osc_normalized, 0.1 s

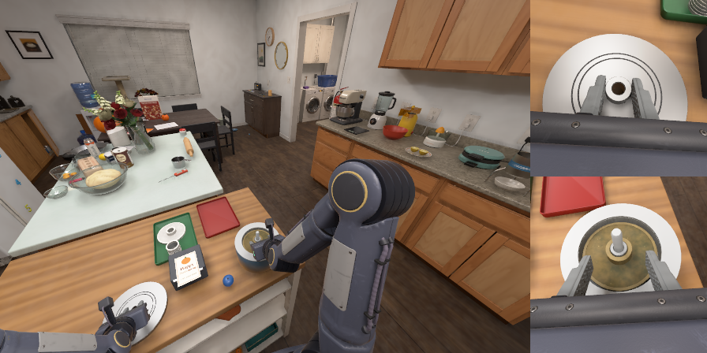R 450 -248 127, 77 -8 -63, -11 -99 0, 66. L 487 209 30, 75 1 -66, 2 -100 0, 31. Base. Camera 50 -43 729, 73 -40 -56, -48 -87 0

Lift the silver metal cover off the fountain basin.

[0.063, -0.008, -0.042, 0.000, 0.000, 0.000, -0.20, 0.000, 0.000, 0.000, 0.000, 0.000, 0.000, -0.03, 0.000, 0.000, 0.000]
